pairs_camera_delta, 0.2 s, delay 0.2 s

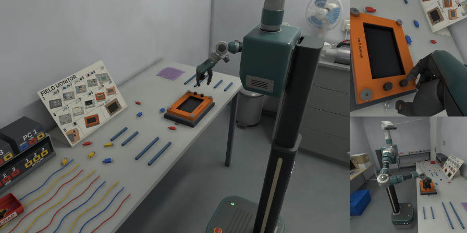R 162 -187 1658, 1 82 57, -95 19 -25, 24, tips 15 20 125, 15 74 125, 6 44 74, -10 40 66, -21 39 60. Base. Camera 1715, -2 -82 -57

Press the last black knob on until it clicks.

position x=+29 y=-62 z=+33 rotation rx=-0.2 ry=+0.1 rz=-0.1 grip=+1 thumb thumb_x=+0 thumb_y=-1 thumb_z=+0 index index_x=+0 index_y=+1 index_z=+0 middle middle_x=+0 middle_y=+0 middle_z=+0 ring ring_x=+0 ring_y=+0 ring_z=+0 little little_x=+0 little_y=+0 little_z=+0 | base forward=+0 left=+0 turn_left=+0.0
